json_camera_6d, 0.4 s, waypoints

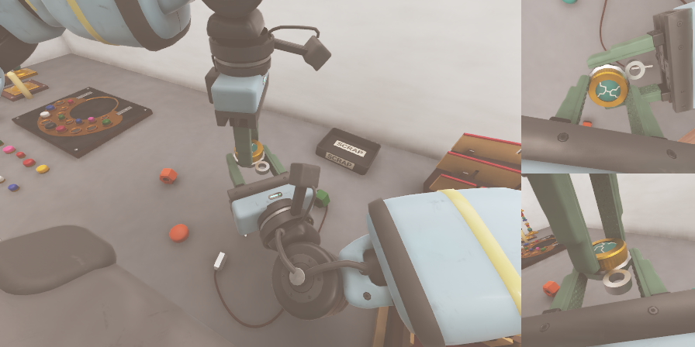R -20 -27 365, -37 -68 64, 93 -27 25, 50. L -19 -44 342, 1 67 74, -16 73 -67, 44. Base. Head 28 47. Camera 1153, 0 -68 -73
{"right": {"position": [-0.020, -0.027, 0.365], "rotation": [-0.004, -0.686, -0.727, 0.930, -0.269, 0.249], "gripper": 0.050}, "left": {"position": [-0.019, -0.044, 0.342], "rotation": [0.988, 0.109, -0.111, -0.155, 0.730, -0.666], "gripper": 0.044}, "base": [0.000, 0.000, 0.000], "head": [0.486, 0.819]}

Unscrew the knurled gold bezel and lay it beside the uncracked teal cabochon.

{"right": {"position": [-0.020, -0.026, 0.365], "rotation": [-0.009, -0.681, -0.732, 0.931, -0.274, 0.243], "gripper": 0.034}, "left": {"position": [-0.020, -0.044, 0.342], "rotation": [0.735, -0.500, 0.458, 0.678, 0.538, -0.501], "gripper": 0.028}, "base": [0.000, 0.000, 0.000], "head": [0.486, 0.818]}
